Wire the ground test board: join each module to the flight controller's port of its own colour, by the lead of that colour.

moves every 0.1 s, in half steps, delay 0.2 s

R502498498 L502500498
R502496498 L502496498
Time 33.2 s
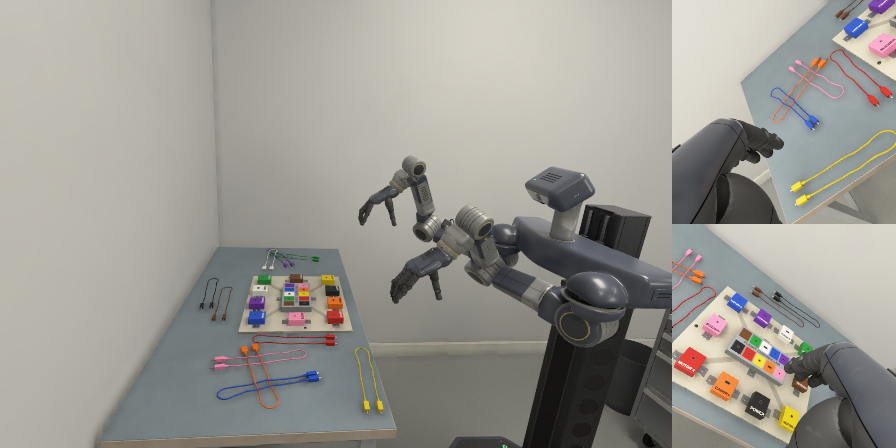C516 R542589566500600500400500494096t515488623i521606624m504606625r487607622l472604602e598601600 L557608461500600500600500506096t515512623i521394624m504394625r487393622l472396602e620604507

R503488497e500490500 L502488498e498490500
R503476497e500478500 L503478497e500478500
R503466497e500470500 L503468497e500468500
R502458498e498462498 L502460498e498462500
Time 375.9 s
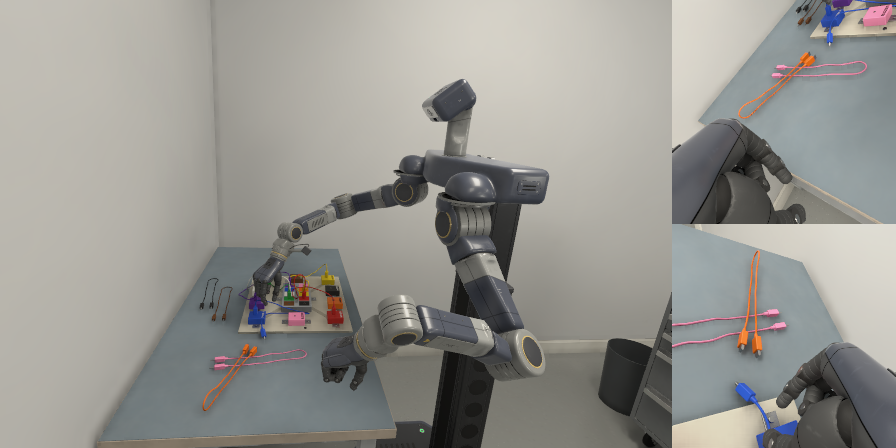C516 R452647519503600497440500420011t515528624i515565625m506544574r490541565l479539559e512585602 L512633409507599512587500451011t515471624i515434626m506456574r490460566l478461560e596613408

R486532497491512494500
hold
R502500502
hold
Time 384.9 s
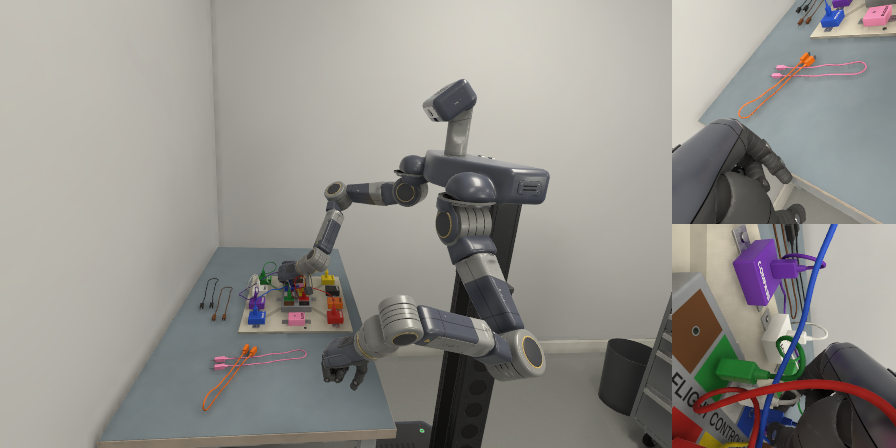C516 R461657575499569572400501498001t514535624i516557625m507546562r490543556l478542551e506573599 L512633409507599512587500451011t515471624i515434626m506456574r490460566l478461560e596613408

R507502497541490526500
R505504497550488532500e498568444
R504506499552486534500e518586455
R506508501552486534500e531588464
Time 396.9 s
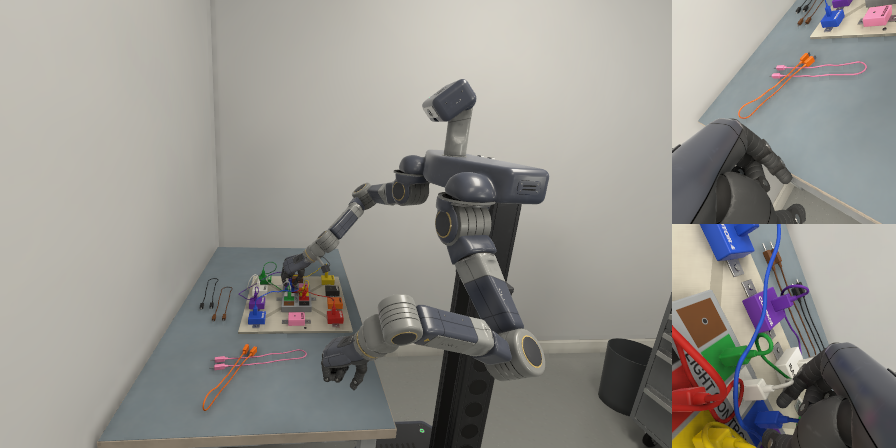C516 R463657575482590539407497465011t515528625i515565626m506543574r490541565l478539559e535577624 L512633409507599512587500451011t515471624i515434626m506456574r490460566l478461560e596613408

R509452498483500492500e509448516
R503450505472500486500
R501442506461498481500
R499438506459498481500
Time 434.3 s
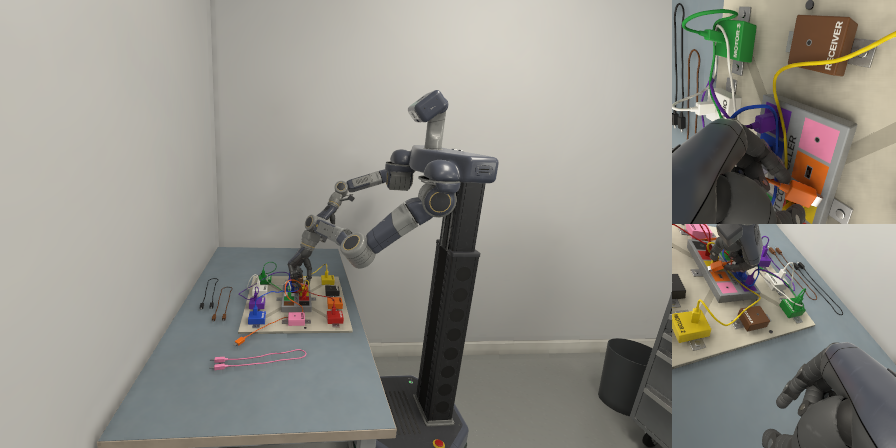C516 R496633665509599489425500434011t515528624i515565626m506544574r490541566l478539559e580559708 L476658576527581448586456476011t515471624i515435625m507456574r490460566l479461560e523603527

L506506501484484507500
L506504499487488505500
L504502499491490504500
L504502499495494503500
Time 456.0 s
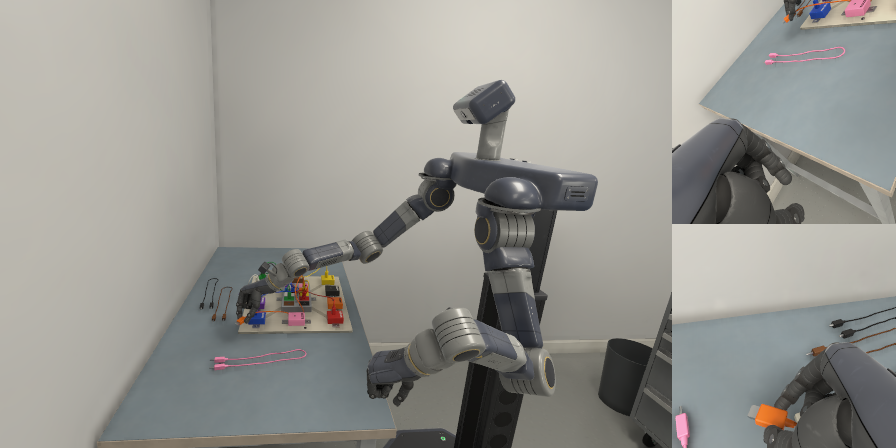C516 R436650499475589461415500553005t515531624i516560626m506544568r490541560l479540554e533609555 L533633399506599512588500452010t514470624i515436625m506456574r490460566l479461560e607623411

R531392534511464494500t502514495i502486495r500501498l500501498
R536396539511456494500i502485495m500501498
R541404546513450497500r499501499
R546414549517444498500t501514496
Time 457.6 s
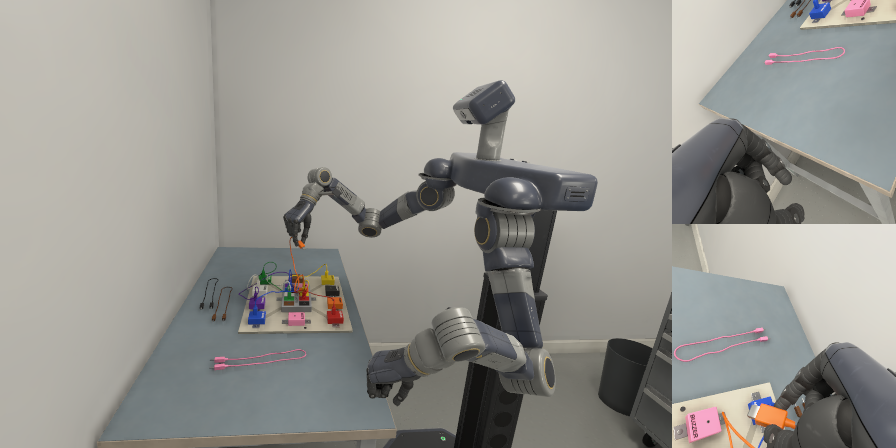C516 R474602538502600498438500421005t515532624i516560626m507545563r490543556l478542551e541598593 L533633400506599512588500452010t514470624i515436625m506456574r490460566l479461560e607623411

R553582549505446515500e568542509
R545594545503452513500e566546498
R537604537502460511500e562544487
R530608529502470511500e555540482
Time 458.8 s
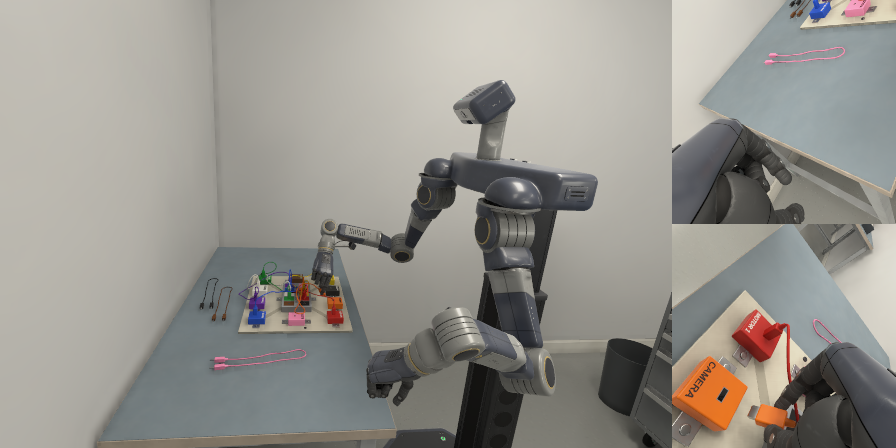C516 R494656558480598497511500401005t515532624i516560626m507545563r490543556l478542551e572620589 L533633400506599512588500452010t514470624i515436625m506456574r490460566l479461560e607623411

Ri501493498
Rm500499502
R504508501
R509524498
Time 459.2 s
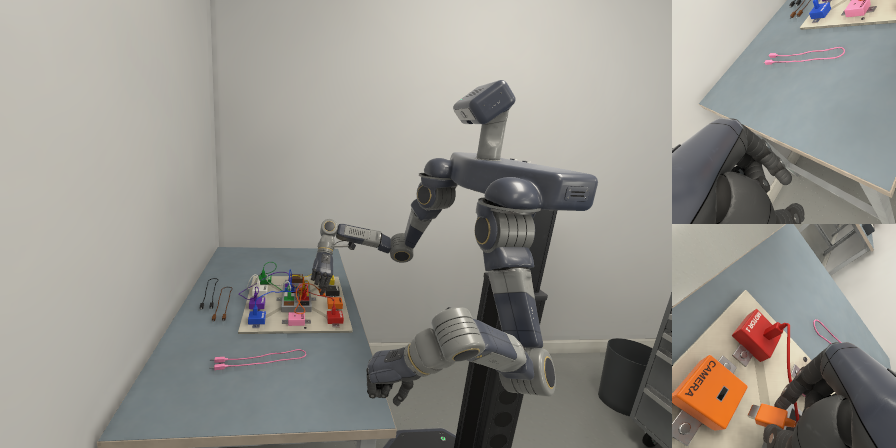C516 R494656558480598497511500401005t516532624i515561626m507544564r490542557l479541552e572620589 L533633400506599512588500452010t514470624i515436625m506456574r490460566l479461560e607623411

R515524497499500504500
R518510500500500508500
R520498502499500512500
R522494503498500516500
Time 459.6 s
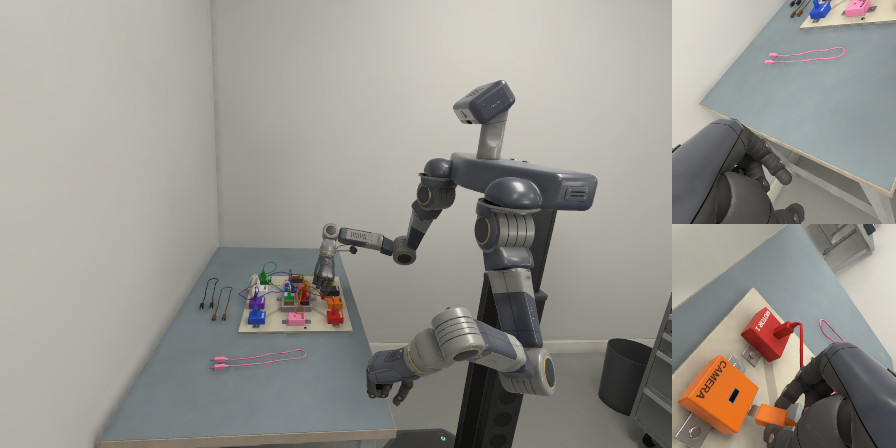C516 R496660558478597497511500401005t516532624i515561626m507544565r490542557l479541552e574622587 L533633400506599512588500452010t514470624i515436625m506456574r490460566l479461560e607623411

R522494503498500518500e543518473
R522496501498500518500e542516466
R518498502499500514500
hold
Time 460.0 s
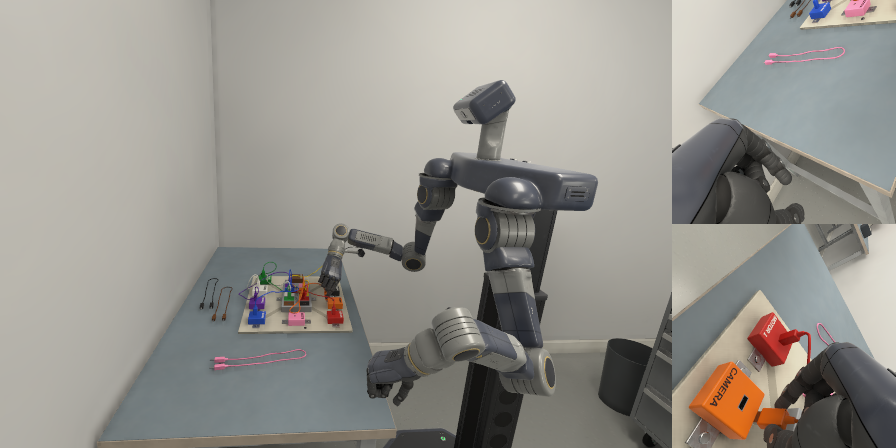C516 R500658558466594496511500401005t515532624i515561626m507544565r490542557l479541552e583626581 L533633400506599512588500452010t514470624i515436625m506456574r490460566l479461560e607623411

hold
hold
R502500500
R504494501i501491497
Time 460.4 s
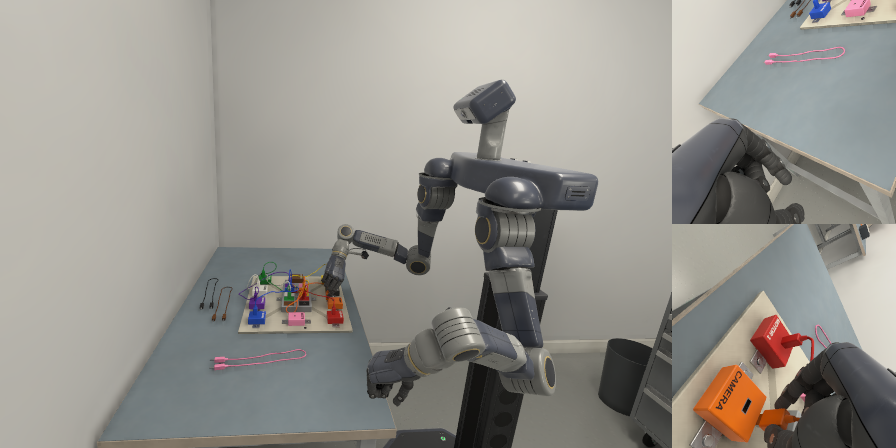C516 R501658558461592496511500401005t515532624i515561626m507544565r490542557l479541552e587627577 L533633400506599512588500452010t514470624i515436625m506456574r490460566l479461560e607623411

R506476501499500504500t501508498m500501499
R514462503498498510500i501490497r500500499
R531474507494498519500l500501499
R541490511492498525500m500500499r500501499
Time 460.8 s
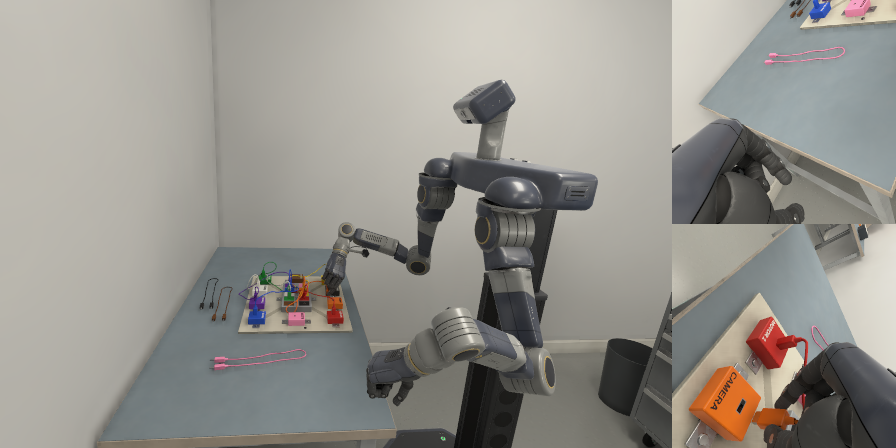C516 R501655559460591495511500401005t515532624i515560626m507544564r490542557l479541552e587627577 L533633400506599512588500452010t514470624i515436625m506456574r490460566l479461560e607623411

R527496506496498518500t501510497
Rt502512497i502488497
Rt501510497i501490497
Rt501508498i501491497
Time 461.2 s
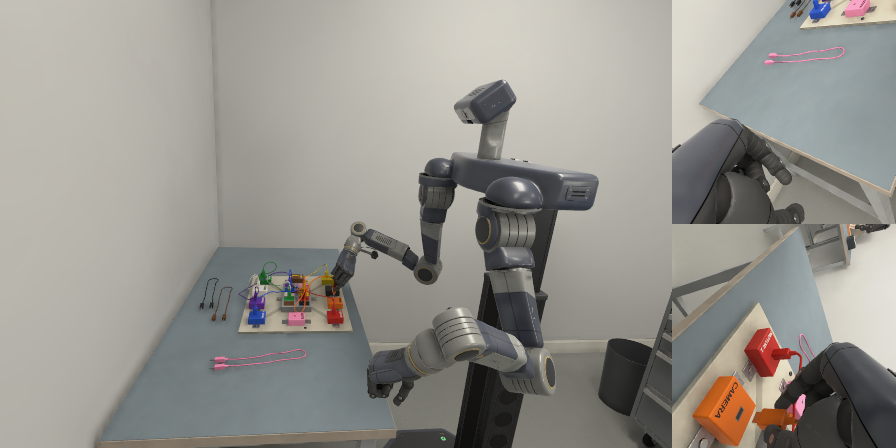C516 R507652560447584491513498401005t515532624i515560626m507545563r490543556l478542551e593631563 L533633399506599512588500452010t514470624i515436625m506456574r490460566l479461560e607623411

hold
hold
R504500501
R504500501
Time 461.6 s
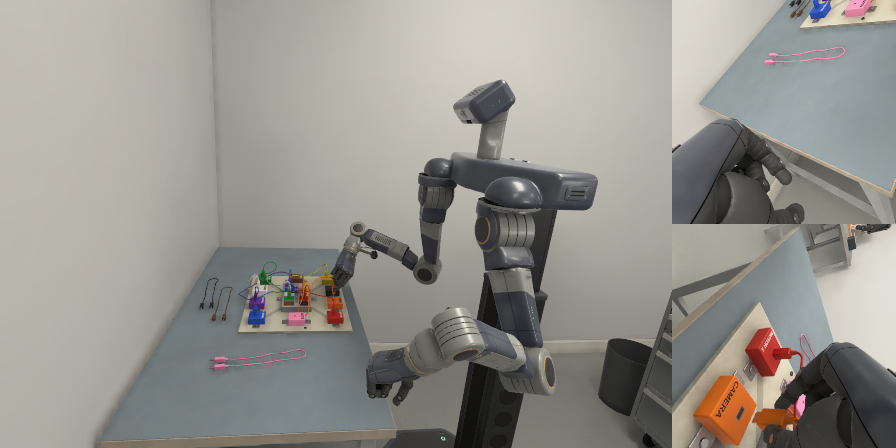C516 R507652560448585491513498401005t516532624i515560626m507545563r490543556l478542551e593631563 L533633400506599512588500452010t514470624i515436625m506456574r490460566l479461560e607623411

hold
hold
R504514499495498505500e495504474
R505526497492496508500e493506456
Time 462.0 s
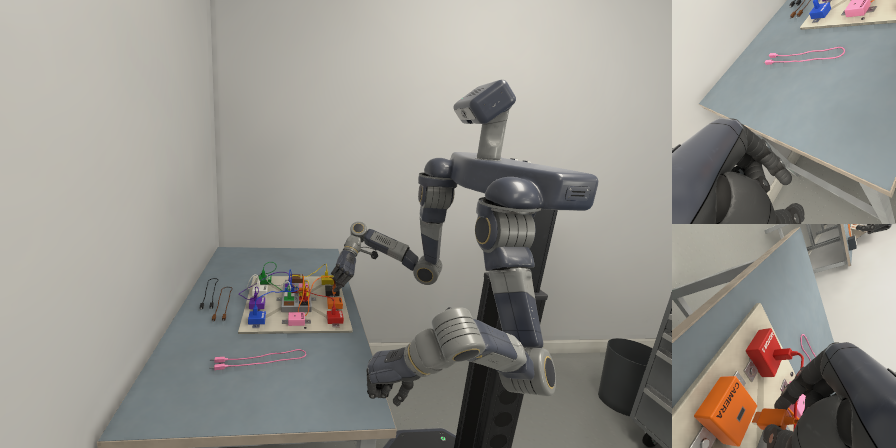C516 R507652560448585492513498401005t515532624i515560626m507545563r490543556l478542551e593631563 L533633400506599512588500452010t514470624i515436625m506456574r490460566l479461560e607623411

R503522497494496507500e494504470
R502512500e496502489
R502506500e497502495
Re497500497
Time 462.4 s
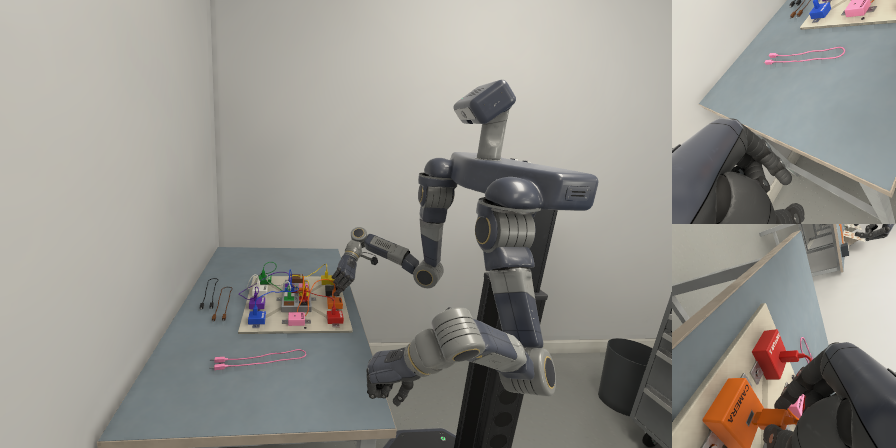C516 R507656559444582487515495401005t515532624i515560626m507545563r490543556l478542551e592632557 L533633400506599512588500452010t514470624i515436625m506456574r490460566l479461560e607623411

R500502500500502500500
R500504500498504500500
R502504502490504498500
R501504504484502498500
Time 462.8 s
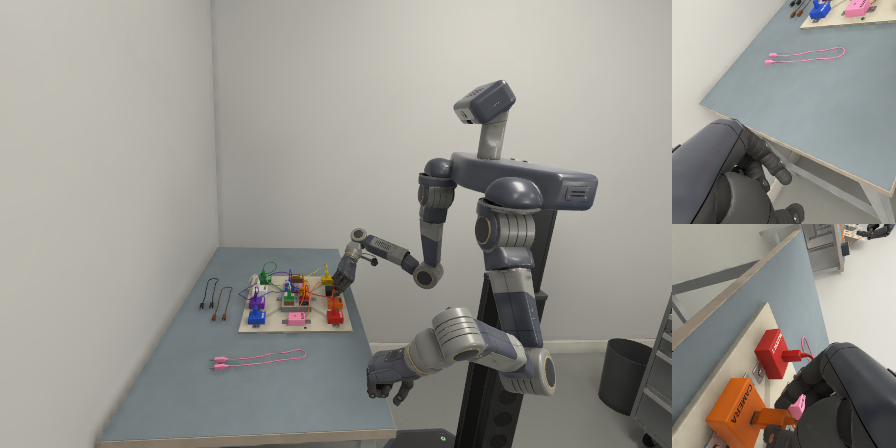C516 R507658559444582487514495401005t515532624i515560626m507545563r490543556l478542551e591632555 L533633400506599512588500452010t514470624i515436625m506456574r490460566l479461560e607623411

Rt502511497i502490497
R502504500504502501500t502513496i502488496
R501504494520502502500t502515495i502486495
R501504494528500502500t503516495i503484495
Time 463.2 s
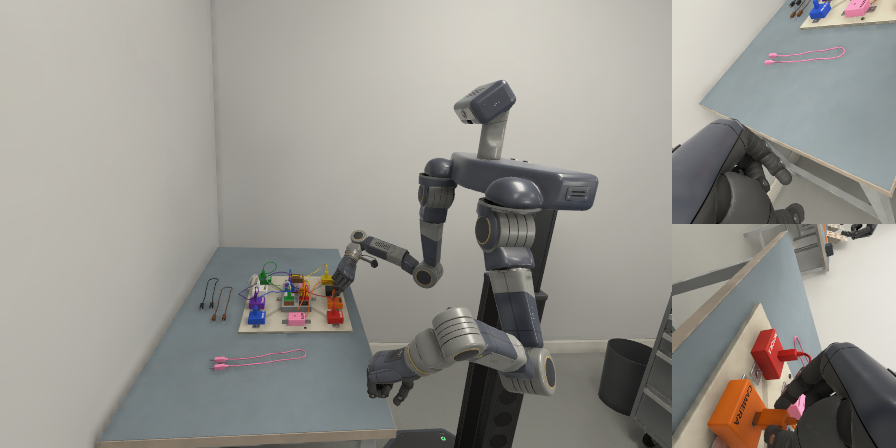C516 R507658559445581483513488402005t515532624i516560626m507545563r490543556l478542551e591632557 L533633400506599512588500452010t514470624i515436625m506456574r490460566l479461560e607623411

Rt503518494i503483493
R500504502500502500500i503482493
R499506506492502498500
R501506506488502497500
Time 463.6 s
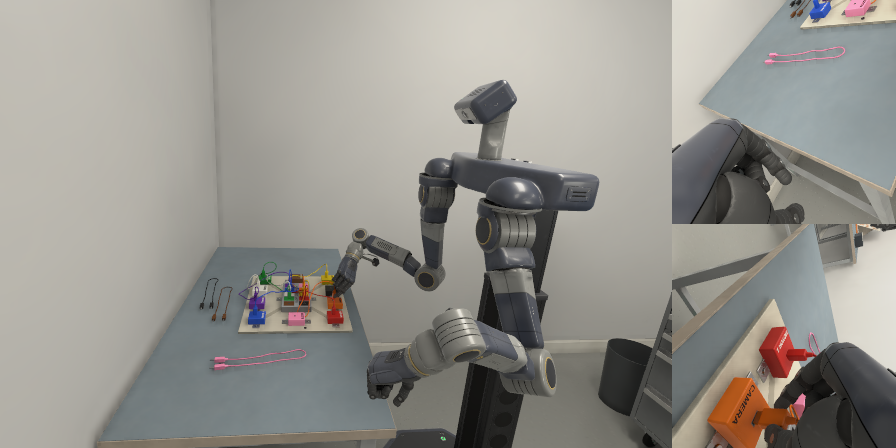C516 R507658559443582494512501401004t515532624i516560625m507545563r490543556l478542551e592632551 L533633399506599512588500452010t514470624i515436625m506456574r490460566l479461560e607623411

hold
hold
hold
Rt504526489i505475489
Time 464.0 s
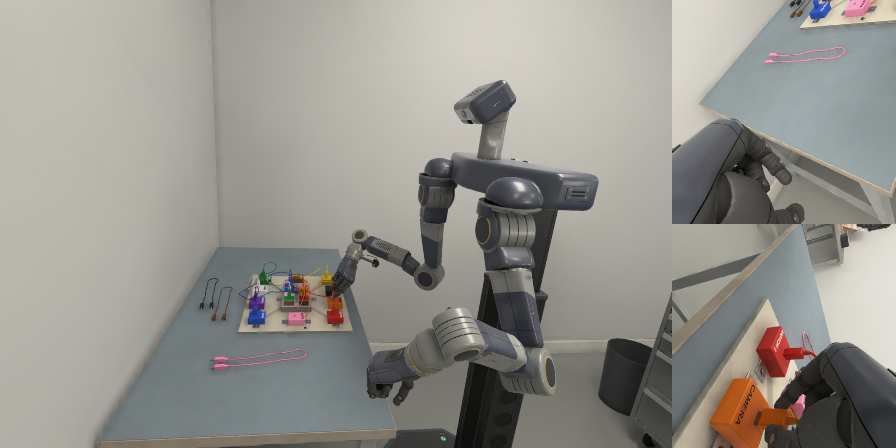C516 R507658559444582489511495401004t515532624i516560625m507545563r490543556l478542551e591632552 L533633400506599512588500452010t514470624i515436625m506456574r490460566l479461560e607623411

Rt504529488i505473488
Rt505529488
Ri506472487
hold
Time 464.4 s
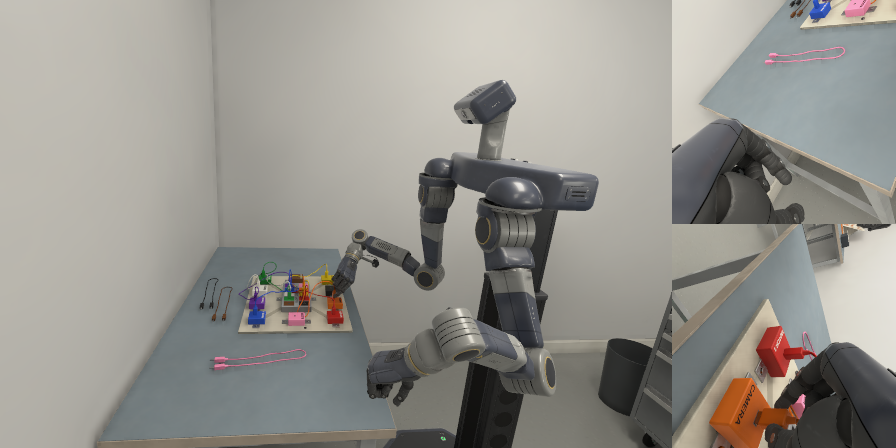C516 R507658559444582489511495401004t515533624i516560625m507545563r490543556l478542551e591632552 L533633399506599512588500452010t514470624i515436625m506456574r490460566l479461560e607623411

hold
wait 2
R498504500
R498508502498500500500
R497512503496502499500
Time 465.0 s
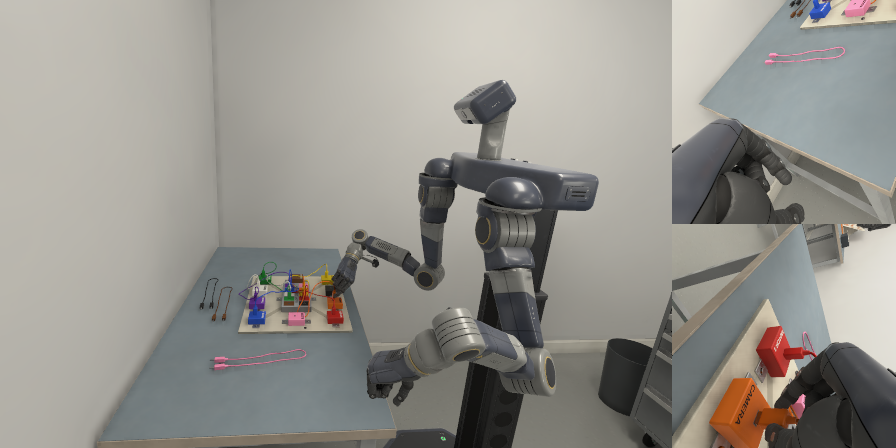C516 R507658559444582489511495401004t515533624i516560625m507545563r490543556l478542551e591632552 L533633399506599512588500452010t514470624i515436625m506456574r490460566l479461560e607623411

R497516503496504499500
R499516504496504499500
R499514504
hold
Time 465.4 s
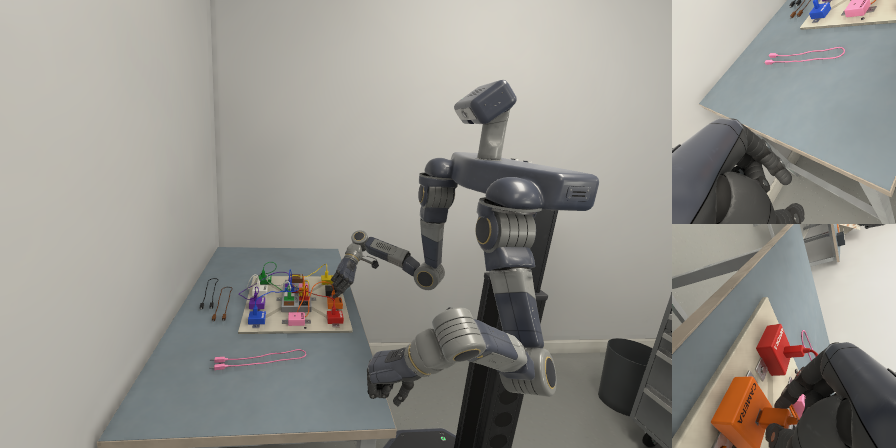C516 R507659559444582489510493401004t514533624i516560625m507545563r490543556l478542551e591632553 L533633399506599512588500452010t514470624i515436625m506456574r490460566l479461560e607623411

hold
R500502500504498501500
R500496498506496499500
R500496498504496499500
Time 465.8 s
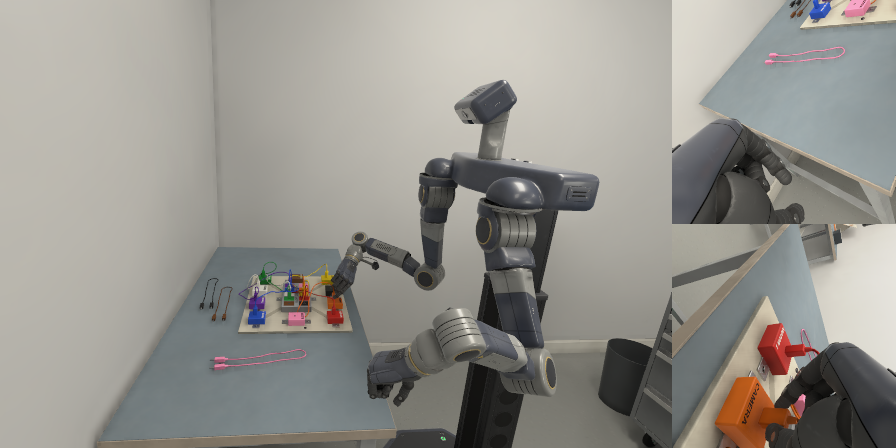C516 R507660559444582488509491401003t515534624i516560625m507545563r490543556l478542551e591632552 L533633399506599512588500452010t514470624i515436625m506456574r490460566l479461560e607623411

R502496500t505525490i505475489m500501499r500500499
Rt503517494i503483494l500500499
R502496500t502513496i502487496
Rt502516495i503484495
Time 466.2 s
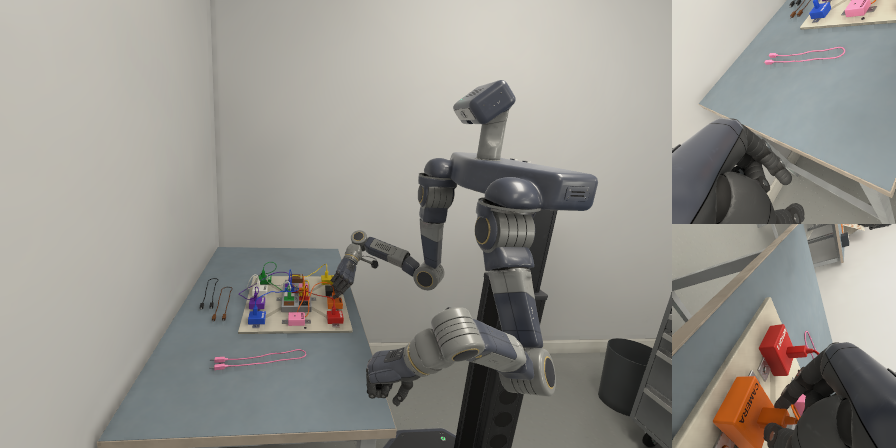C516 R507660559444582489511495401004t516533624i516560625m507545563r490543556l478542551e591632553 L533633400506599512588500452010t514470624i515436625m506456574r490460566l479461560e607623411

Rt502519494i503481493
Rt501516495i502484494
Rt500506498i500495498
Rt500499500i500501500
Rt500498500i500503500
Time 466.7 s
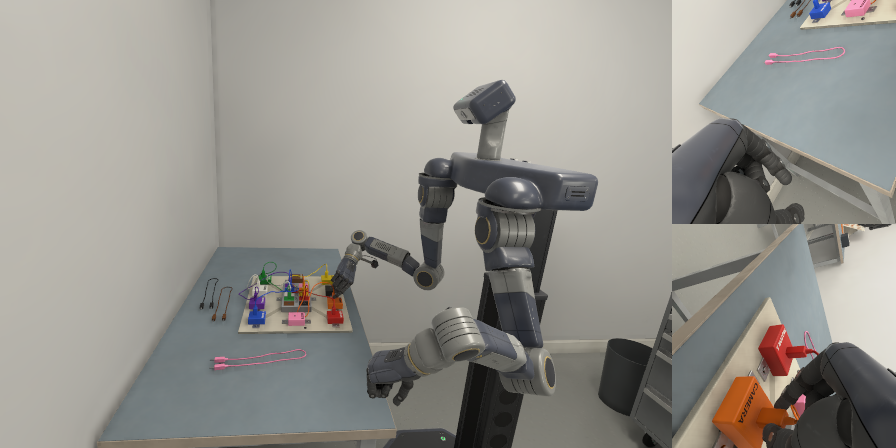C516 R507659559444582489511495401005t517532624i515560626m507546562r490543555l478542550e591632553 L533633400506599512588500452010t514470624i515436625m506456574r490460566l479461560e607623411

Rt500497500i500503500
Rt500496500i500504500
Rt499495500i499506500m500499505r500498504l501498502
Rt499497500m500498507r500499503l501498505
Rm500497506r500498507
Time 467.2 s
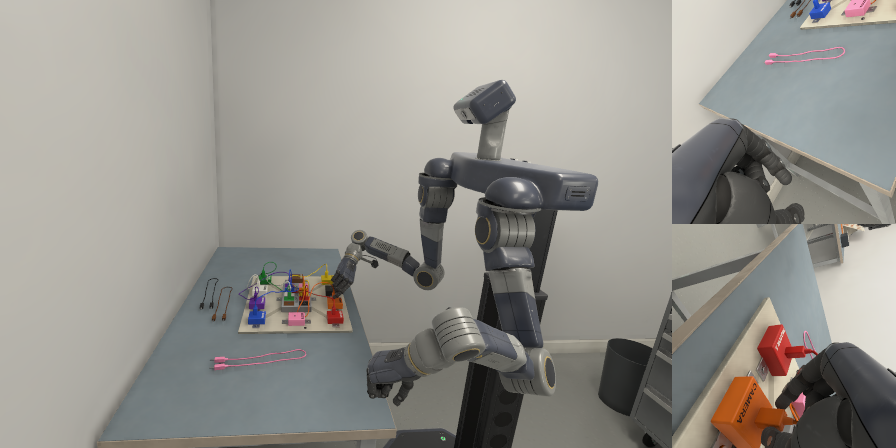C516 R507659559444582489511495401010t517529624i516563626m507546562r490543555l478542550e591632553 L533633400506599512588500452010t514470624i515436625m506456574r490460566l479461560e607623411

Rt499500500m499499505r500499504l500499506
R504498501i500499500m499501504
R512488503m500501504r500500502l500500504
R519474506r500500502
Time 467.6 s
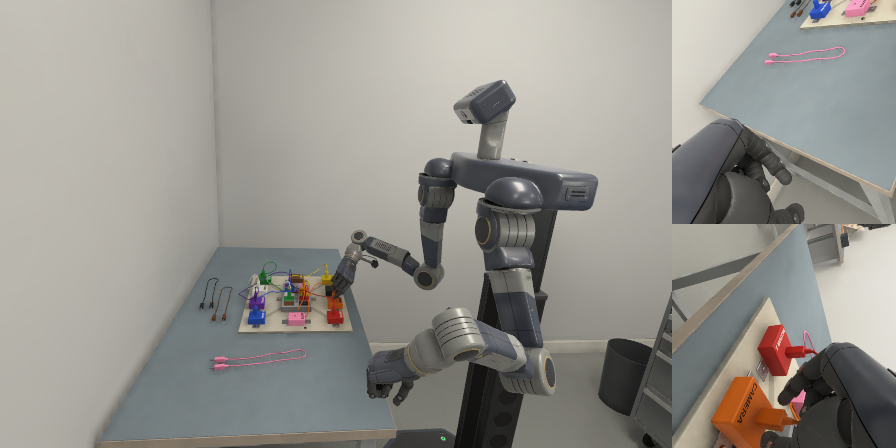C516 R507659559444582489511495401015t516526624i515569626m507543569r490541561l478540555e591632553 L533633400506599512588500452010t514470624i515436625m506456574r490460566l479461560e607623411

R522460511m500500502r500500502l501500501
R521450515501500494500r500500502
R512448511505498479500r500500502e488496565
R499450504506498462500m500500501
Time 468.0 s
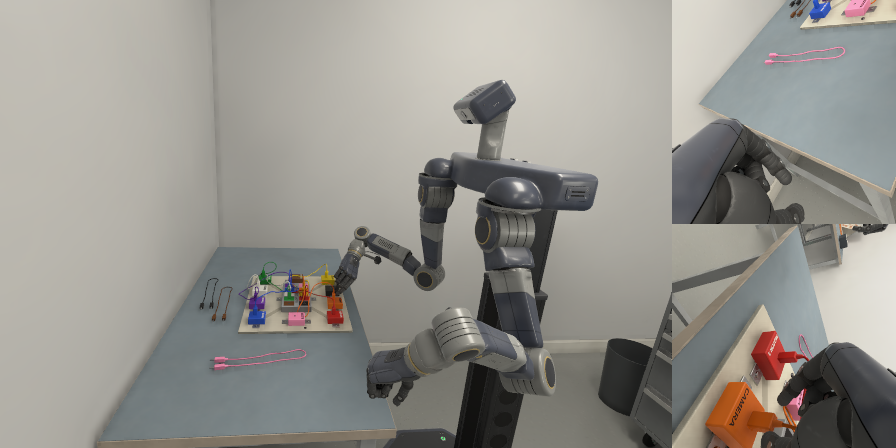C516 R510654560444582489511495401015t515526624i515568626m507543573r490540564l478539559e591632552 L533633400506599512588500452010t514470624i515436625m506456574r490460566l479461560e607623411

R492444500509498449500
R490442500511498441500e426446649
R490446498510500447500e424432631
R496456501510500457500e436432596
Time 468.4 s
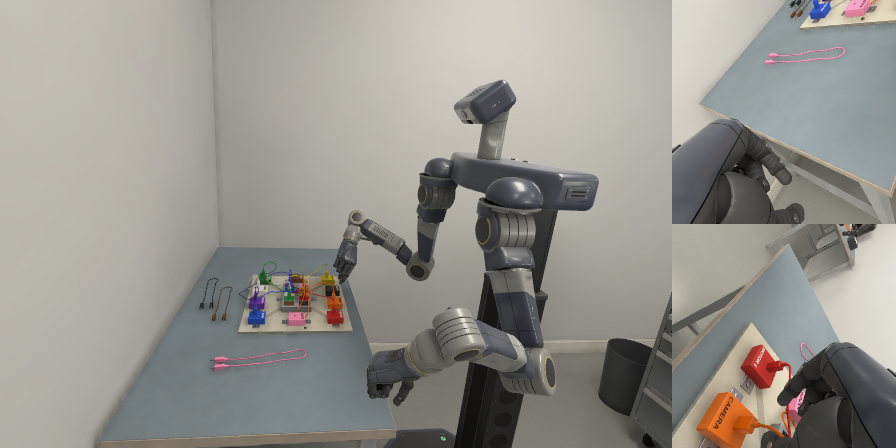C516 R512642562468595494511497401015t515526624i515568626m506543574r490540566l479539559e585629573 L533633400506599512588500452010t514470624i515436625m506456574r490460566l479461560e607623411

R500474500506500475500e462458549
R502490500
hold
hold
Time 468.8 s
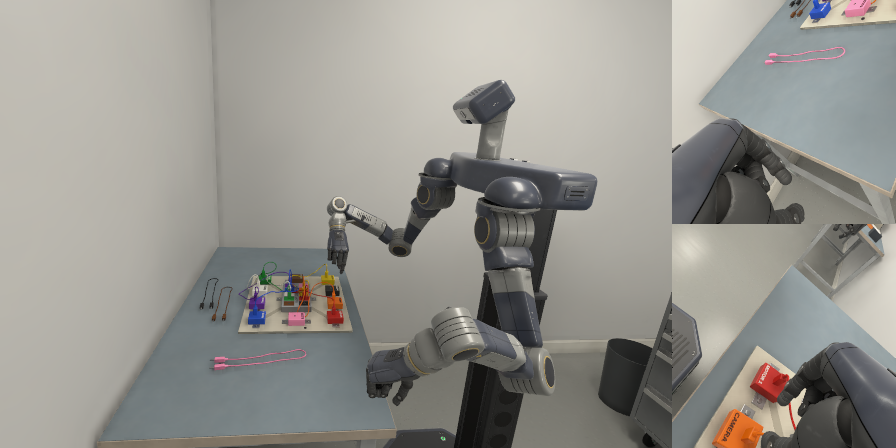C516 R511633562500600500512500401015t515526624i515568626m506543574r490540566l479539559e571616594 L533633400506599512588500452010t514470624i515436625m506456574r490460566l479461560e607623411

B501500500
B507496500
B519488500
B531480500
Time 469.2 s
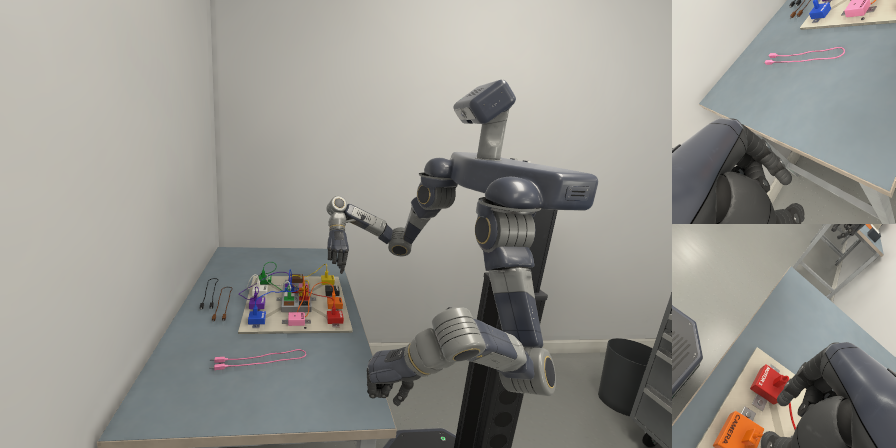C516 R511633562500600500511500401015t515526624i515568626m506543574r490540566l479539559e571616594 L533633400506599512588500452010t514470624i515436625m506456574r490460566l479461560e607623411

B540474500
B545471500
B546471500
B541474500
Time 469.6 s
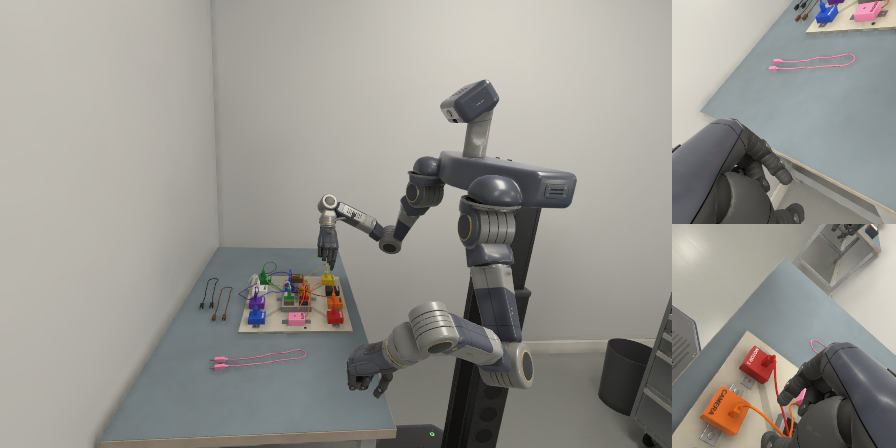C516 R502633566500600500511501401015t515526624i515568626m506543574r490540566l479539559e558616601 L524633404506599512588501452010t514470624i515436625m506456574r490460566l479461560e594623417

B531480500
B519488500
hold
hold
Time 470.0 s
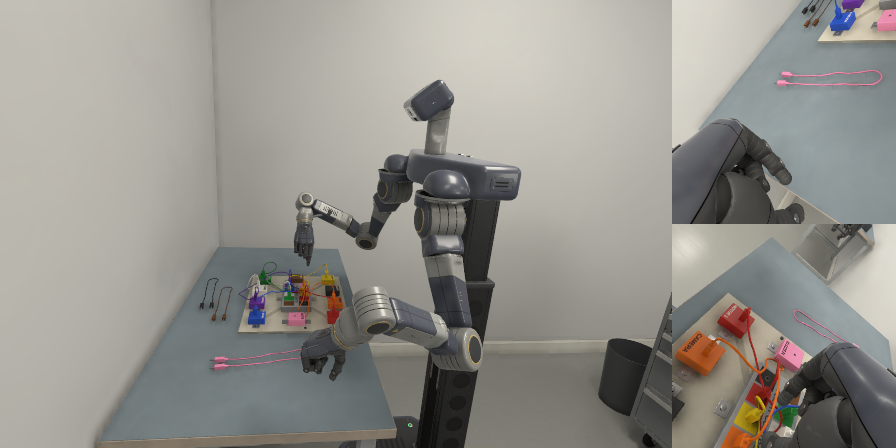C516 R479634577501600500511500401015t515526624i515568626m506543574r490540566l479539559e539616610 L501633415507599512588500452010t514470624i515436625m506456574r490460566l479461560e575623427

hold
hold
hold
hold
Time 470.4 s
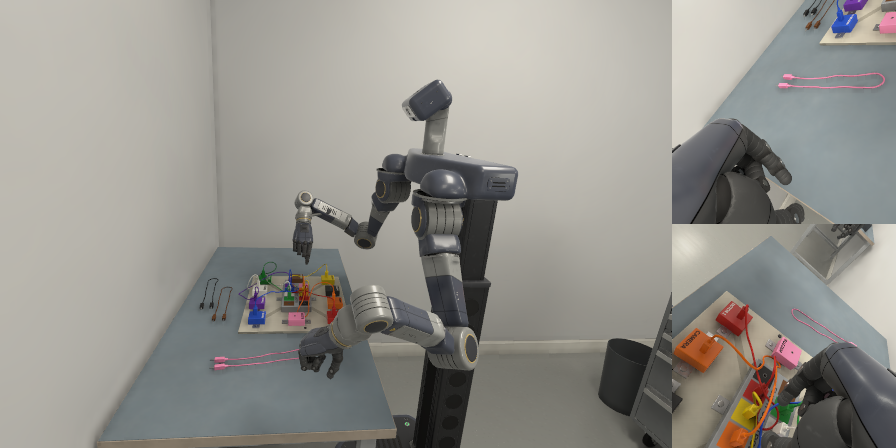C516 R478633578500600500511500401015t515526624i515568626m506543574r490540566l479539559e538616611 L500633416506599512588501452010t514470624i515436625m506456574r490460566l479461560e573623428

hold
hold
hold
hold
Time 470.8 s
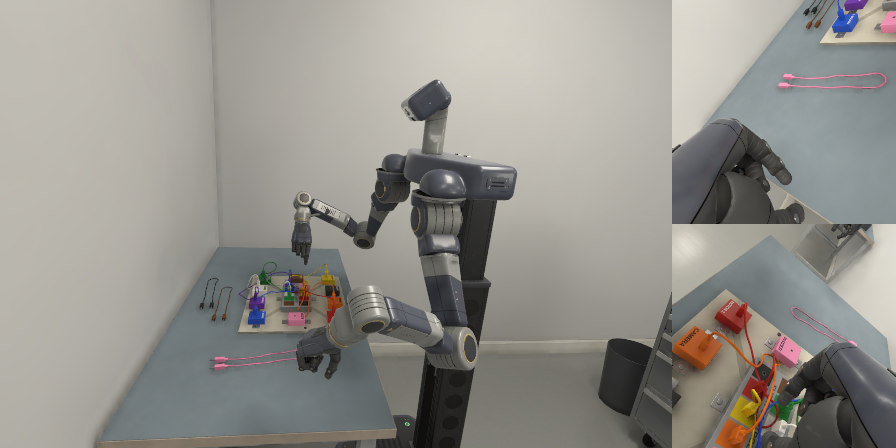C516 R477634579500600500511500401015t515526624i515568626m506543574r490540566l479539559e537616611 L499633416507599512588500452010t514470624i515436625m506456574r490460566l479461560e573623427

R482488490500512498500i500498500e488484518
R458478476499528496500t500508499i501490498m500500499r500500499e474466533
R436480463500542492500t500503500i500497500m500501500r500500501e462466524
R418488453498554489500t500510498i501490497m500500499r500500499l500500499e452478502
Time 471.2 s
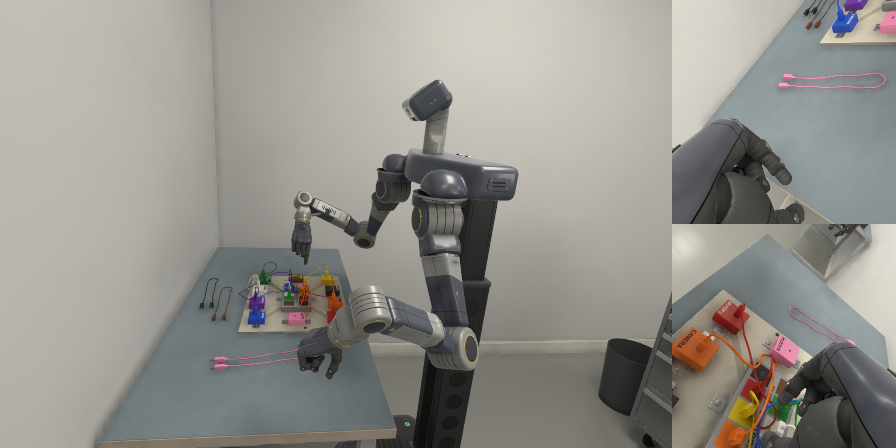C516 R475632578501600500508500400015t515526624i515568626m506543574r490540566l479539559e536614613 L499633416506599512588500452010t514470624i515436625m506456574r490460566l479461560e573623428

R409494447498560491500t500499500i500503500m500500501r500500501l500500501e450488485
R407500447496564491500l500500501e451500471
R407508447494564490500e455506463
R409514447493564492500e457502464
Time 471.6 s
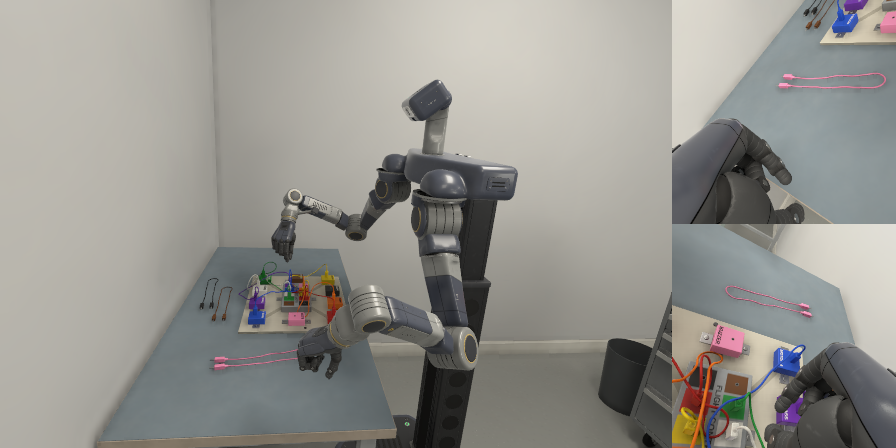C516 R458629568508600498470501405003t515533623i516559624m506543574r490540566l479539559e526609614 L499633416506599512588500452010t514470624i515436625m506456574r490460566l479461560e573623428

R409520449493564494500
R409526449493564494500l500500499
R409536449491562494500
R411548449491562496500
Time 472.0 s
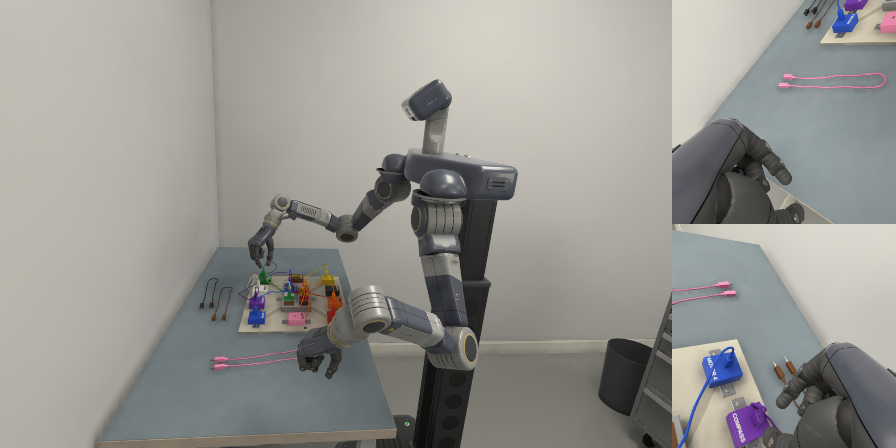C516 R440631557512599490433501425009t515529624i516564625m506544575r490540567l479539560e516609607 L499633416506599512588500452010t514470624i515436625m506456574r490460566l479461560e573623428

R420566454490558498500
R435578461492548500500
R458580476496532501500e489510465
R480570489498518502500e498508479
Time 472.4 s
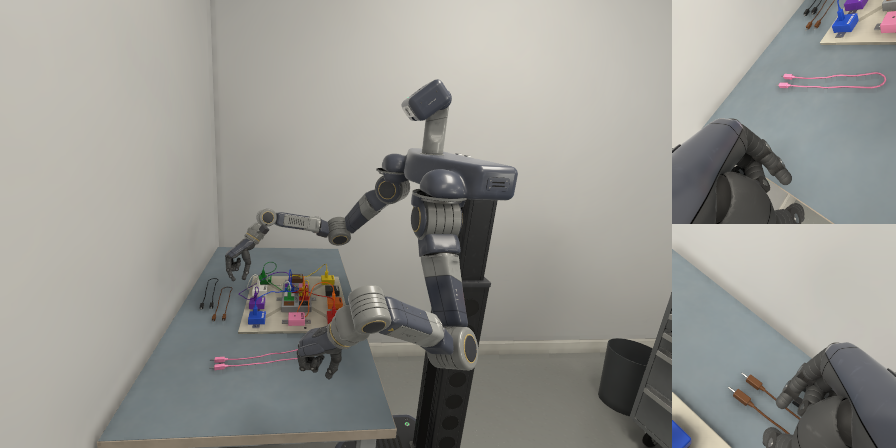C516 R418643544509597476405501468009t515529624i516564625m506544575r490540566l478539559e508609596 L499633416506599512588500452010t514470624i515436625m506456574r490460566l479461560e573623428

R494542499
R502514500
hold
hold
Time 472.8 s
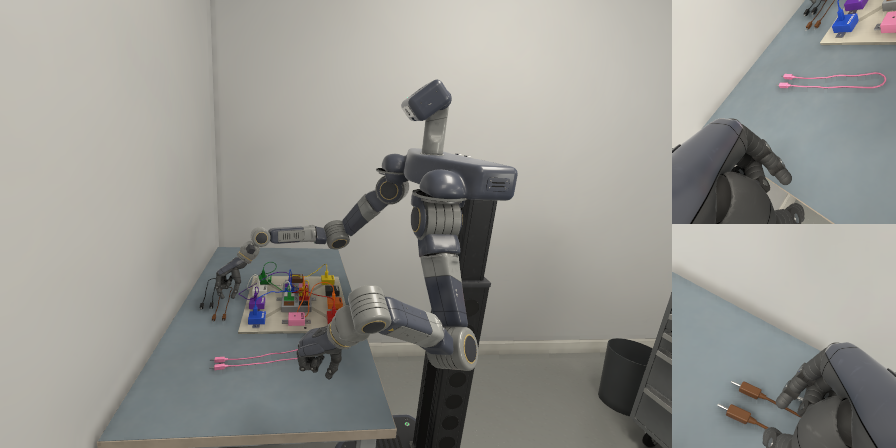C516 R411656540505596473401501483009t515529624i516564625m506544575r490540567l478539559e506611591 L499633416506599512588500452010t514470624i515436625m506456574r490460566l479461560e573623428

R502508490
R500520480
R498530473
R498536473
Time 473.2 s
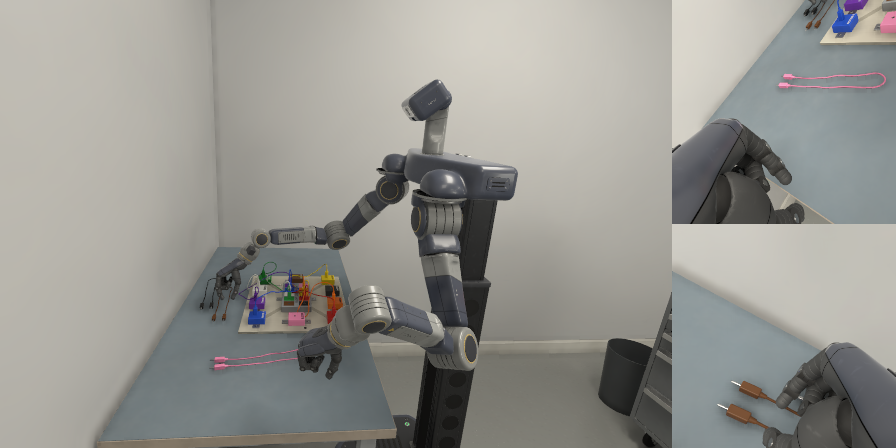C516 R411658540505596473401500484009t515529624i516564625m506544575r490540566l478539559e506611590 L499633416506599512588500452010t514470624i515436625m506456574r490460566l479461560e573623428

R500538480
R501538488
R501530494
R502520498
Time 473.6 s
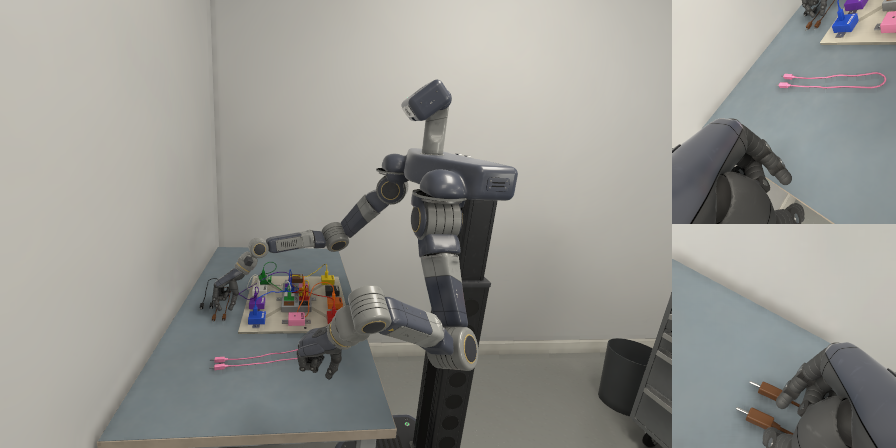C516 R410666534505596473401500483009t515529624i516564625m506544575r490540566l478539559e505611586 L499633416506599512588500452010t514470624i515436625m506456574r490460566l479461560e573623428

R502510500
R502502500
hold
hold
